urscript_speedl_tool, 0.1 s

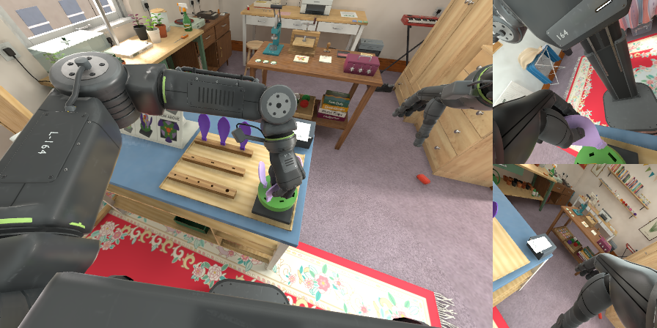R 357 257 307, 0 100 0, 12 0 99, 81, tips 13 -10 103, 18 89 104, 3 90 105, -11 90 102, -24 88 86. L 71 376 213, -7 100 7, -43 -9 90, 0, tips 12 -32 104, 19 -43 105, 4 -42 105, -9 -35 47, -18 -35 43. Base. Head 7 52. Camera 588, 0 79 62, 100 0 0

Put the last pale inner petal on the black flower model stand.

speedl(in_tool([0.000, 0.000, 0.000, 0.00, 0.00, 0.00]), a=5) # right
rq_move(0) # right
set_thumb([0.000, 0.000, 0.000]) # right
set_index([0.000, 0.000, 0.000]) # right
set_middle([0.000, 0.000, 0.000]) # right
set_ring([0.000, 0.000, 0.000]) # right
set_little([0.000, 0.000, 0.000]) # right
speedl(in_tool([-0.088, -0.021, 0.037, -0.02, -0.07, 0.72]), a=5) # left
rq_move(254) # left
set_thumb([0.000, 0.000, 0.000]) # left
set_index([0.000, 0.000, 0.000]) # left
set_middle([0.000, 0.000, 0.000]) # left
set_ring([0.000, 0.000, 0.000]) # left
set_little([0.000, 0.000, 0.000]) # left
set_base([0.000, 0.000, 0.00])
set_head([0.00, 0.00])
